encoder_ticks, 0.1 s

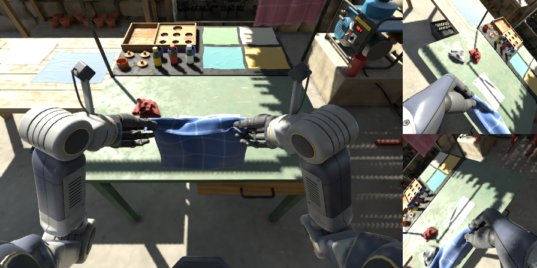R joints 26 33 -41 132 21 -112 120, 441 -96 1107, 44 74 -51, 48 -67 -57, 0, tips 15 46 124, 22 52 126, 2 46 125, -13 47 121, -28 49 109. L joints 32 31 -36 132 27 -112 113, 442 130 1106, 43 -74 -51, -48 -67 57, 0, tips 16 -43 125, 22 -52 126, 7 -50 127, -13 -47 121, -28 -49 109. Torso joints 641. Base. Head 0 52. Camera 108 0 1495, 61 0 -79, 0 -100 0
2346,2420,1585,3552,2291,770,3417,0,15,46,124,22,52,126,2,46,125,-13,47,121,-28,49,109,2414,2403,1636,3553,2351,771,3335,0,16,-43,125,22,-52,126,7,-50,127,-13,-47,121,-28,-49,109,641,0,0,2048,2048,2639

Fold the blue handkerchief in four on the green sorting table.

2346,2421,1586,3552,2291,769,3418,0,20,77,106,18,29,115,5,38,120,-13,47,121,-28,49,109,2413,2404,1636,3553,2352,770,3335,0,20,-80,105,19,-28,115,5,-37,119,-13,-47,121,-28,-50,109,641,0,0,2048,2048,2639
